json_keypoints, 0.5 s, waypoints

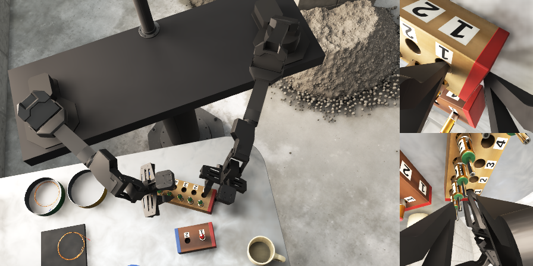R 527 -112 141, 10 55 -83, -98 19 1, 22. L 559 0 50, 24 -57 -78, 54 75 -38, 35. Camera 846 -31 1275, -38 5 -92, 33 94 -8
{"right": {"points": [515.5, -177.6, 240.3, 548.0, -116.0, 140.4, 506.8, -108.0, 140.8]}, "left": {"points": [529.6, 68.8, 144.1, 573.6, 20.9, 39.6, 543.5, -20.5, 60.5]}}

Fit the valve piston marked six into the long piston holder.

{"right": {"points": [517.2, -183.2, 233.9, 548.8, -121.0, 134.1, 508.1, -113.3, 134.7]}, "left": {"points": [529.5, 68.9, 144.0, 570.7, 17.1, 41.4, 546.1, -16.8, 58.5]}}
